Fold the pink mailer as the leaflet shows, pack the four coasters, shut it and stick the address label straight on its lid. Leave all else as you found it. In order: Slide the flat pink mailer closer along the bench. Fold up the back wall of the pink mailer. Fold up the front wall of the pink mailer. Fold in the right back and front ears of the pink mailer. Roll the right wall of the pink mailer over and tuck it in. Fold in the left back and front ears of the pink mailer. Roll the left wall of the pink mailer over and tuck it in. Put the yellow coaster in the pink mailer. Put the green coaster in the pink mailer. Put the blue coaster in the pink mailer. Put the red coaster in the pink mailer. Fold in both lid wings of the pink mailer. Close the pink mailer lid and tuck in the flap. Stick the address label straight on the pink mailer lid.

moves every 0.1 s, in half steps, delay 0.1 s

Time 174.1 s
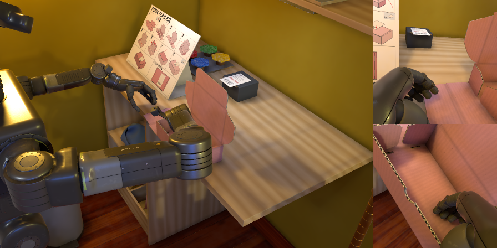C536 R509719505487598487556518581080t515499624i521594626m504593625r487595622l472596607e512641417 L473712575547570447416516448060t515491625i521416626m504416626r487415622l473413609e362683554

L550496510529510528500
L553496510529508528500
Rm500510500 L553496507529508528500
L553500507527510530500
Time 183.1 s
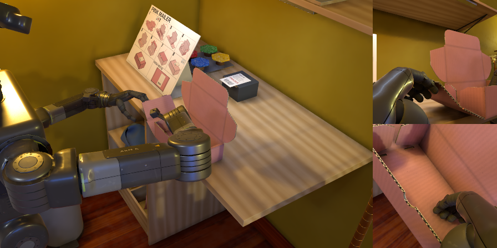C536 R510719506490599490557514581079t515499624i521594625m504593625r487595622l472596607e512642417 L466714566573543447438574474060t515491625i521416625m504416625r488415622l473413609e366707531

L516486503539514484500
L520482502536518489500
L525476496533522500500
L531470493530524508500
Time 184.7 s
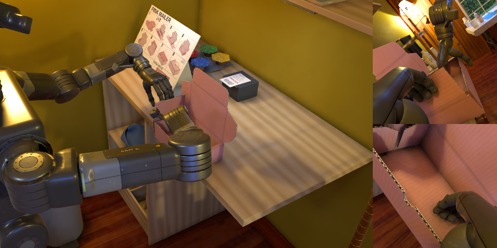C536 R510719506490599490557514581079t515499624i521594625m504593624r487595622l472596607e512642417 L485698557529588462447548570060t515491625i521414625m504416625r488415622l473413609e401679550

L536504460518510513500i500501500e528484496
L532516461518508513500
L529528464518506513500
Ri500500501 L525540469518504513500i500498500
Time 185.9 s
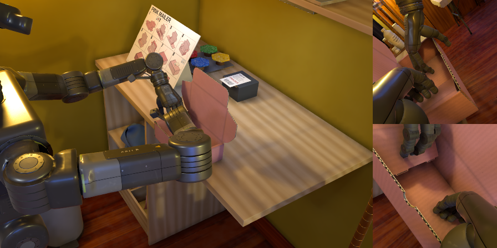C536 R510719506489599490557514581080t515499624i521595626m504593625r487595622l472596607e512642417 L494711545508599487447515584061t515491625i521415625m504415625r488415622l473413609e410677547

Ri499499499m502518501 L502508504t500496500i501500500r500505500l500504500
L500514506500498503500i500499500
L496518507t500496500i500499500r500505500l500504500
Ri501501500 L496518507503498503500t500496500i499500500r500505500l500503500
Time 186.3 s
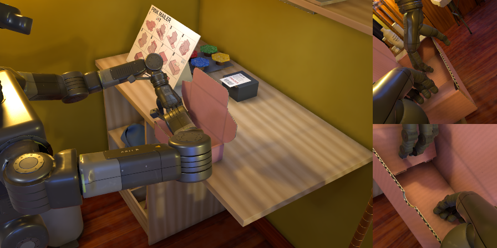C536 R510719506489599490557514581079t515499624i520593625m504593625r487595622l472596607e512642417 L494712546508599488447515583058t515488625i521415625m504415625r488419622l473417609e410678547

L496516507t500496500i500501500r500500501l500504500
L496514507t500496500i501500500r500499500
L498512509t500496500i501500500r500499500l500504500
Rm501518500 L499510507500500503500t500496500l500504500
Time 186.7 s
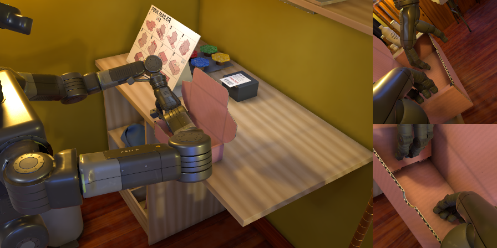C536 R510719506490599490557514581080t515499624i521594625m505593625r487595622l472596607e512642417 L493714546508599489446514583053t515483625i521414625m504415625r487418622l473421609e409679547

L500508506t500496500
L500508506503500503500t500496500l500504500
Rm500518501 Lt500496500l500499500
L499508507t500496500i499500500
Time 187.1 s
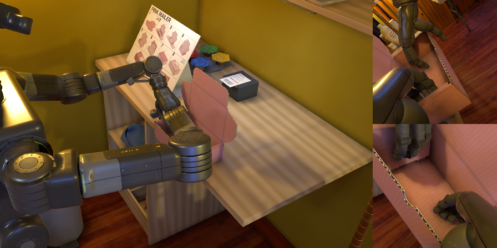C536 R510719506489599490557514581080t515499624i521595625m505593624r487595622l472596607e512642417 L492715547507599490447512584049t515478625i522414625m504415625r487418622l473425609e409679547

Lt500496500
L499508507t500496500l500499500
Lt500496500
Ri500499501 L499508507500498503500t500496500r500501500
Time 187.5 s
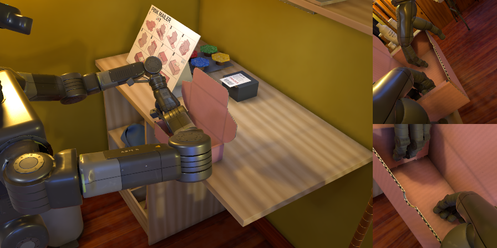C536 R510719506489599490557514581080t515499624i521595625m504593624r487595622l472596607e512642417 L492716547507599490446512584043t515473625i521414625m504415625r487418622l473422609e409679547

Rm500517501 Lt500496500l500499500
L500508508t500496500
L500508508501500501500r501500500
Lt500497500l500499500
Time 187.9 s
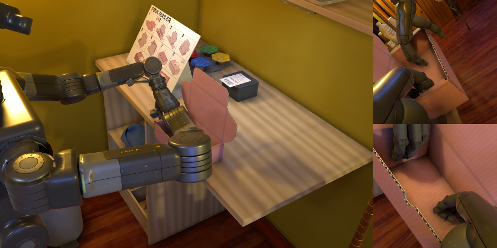C536 R510719506489599490557514581080t515499624i521594626m504594624r487595622l472596607e512642417 L492716548506599491446511583039t516469625i521414625m504415625r487417622l473421609e408679547

L500506506503500503500t499496500
L500506506
L500506506t500496500
Lt500496500
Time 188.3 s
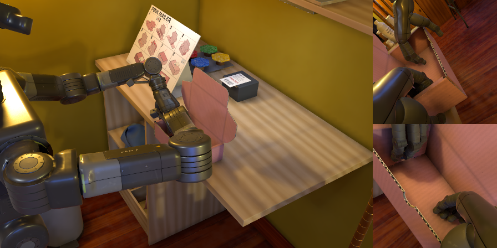C536 R510719506489599490557514581080t515499624i521594626m504593624r487595622l472596607e512642417 L491717548506600492446510584035t515465625i521414625m504415625r488416622l473420609e408679547

Lt500496500
Ri500499499 Lt500496500l500499500
Lt500496500
Rm501516501 Lt500494498i500503500m500501500l500499500
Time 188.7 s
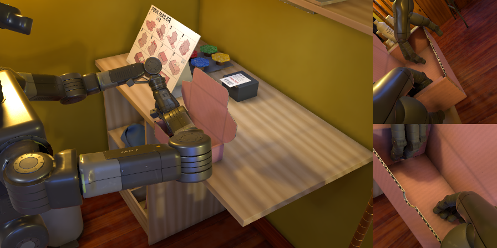C536 R510719506489599490557514581079t515499624i521594625m504593624r487595622l472596607e512642417 L491717548506600492446510584030t515460625i521414625m504415625r488416622l473419609e408679547

Ri500501500 Lt502483493i500510500m500505500r500502500
Lt504471484i500518498m500510498r500504500l500501500
L502502504t505468479i500522497m500512498r500506500l500502500
L502502504t505470481r500506500
